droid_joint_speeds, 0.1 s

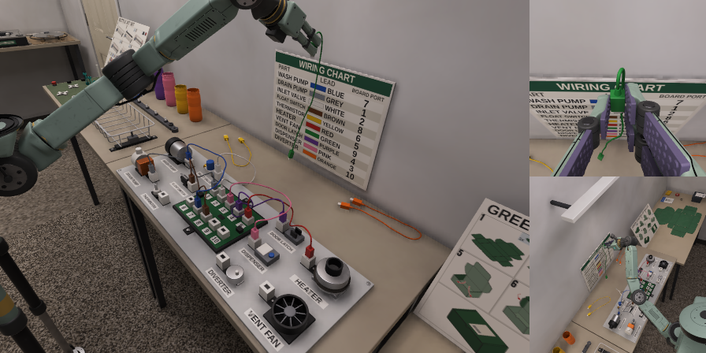R joints 8 118 69 47 130 89 -48, 902 -324 1291, 84 -1 -54, -1 -100 0, 15. Torso joints 619. Base. Camera 262 -859 1450, 56 60 -57, 74 -67 3

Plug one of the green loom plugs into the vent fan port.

[-0.01, 0.00, -0.01, 0.00, 0.00, 0.00, 0.00, 1.00, 0.000, -0.024, -0.068, 0.00]
